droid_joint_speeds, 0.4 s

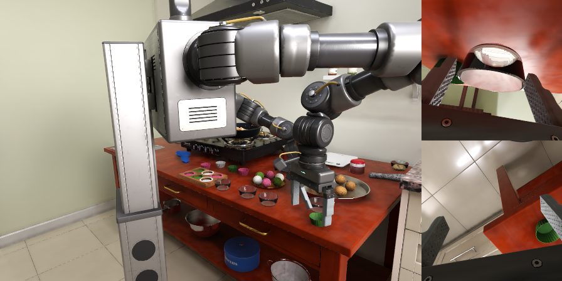R joints 92 33 -126 144 -66 -27 -165, 301 -249 116, 0 0 -100, 0 100 0, 110. L joints 62 10 -97 80 -37 -5 57, 475 -95 31, -2 -65 -76, 100 -2 0, 81. Torso joints 794. Base. Camera -141 -766 451, 32 92 -21, 94 -33 -4

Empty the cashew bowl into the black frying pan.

[0.01, -0.01, 0.01, 0.00, 0.00, 0.02, 0.01, 0.00, 0.01, 0.02, 0.01, 0.03, -0.01, 0.00, 0.01, 0.17, 0.000, 0.000, 0.000, 0.000]
